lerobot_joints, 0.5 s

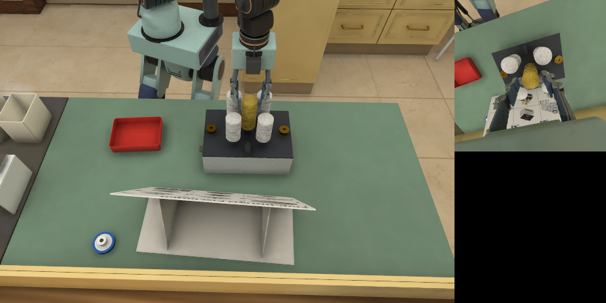R joints -54 20 5 97 -2 62 40, 281 412 241, 1 0 -100, -36 93 0, 58. Torso joints 348. Camera 838 583 858, -51 -22 -83, -39 92 0
{"j1.pos": -54.3, "j2.pos": 19.8, "j3.pos": 5.4, "j4.pos": 97.5, "j5.pos": -2.2, "j6.pos": 62.5, "j7.pos": 39.6, "grip.pos": 42, "t1.pos": 348.4}

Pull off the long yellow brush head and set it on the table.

{"j1.pos": -54.4, "j2.pos": 20.9, "j3.pos": 5.4, "j4.pos": 99.1, "j5.pos": -2.4, "j6.pos": 59.7, "j7.pos": 39.7, "grip.pos": 42, "t1.pos": 348.4}
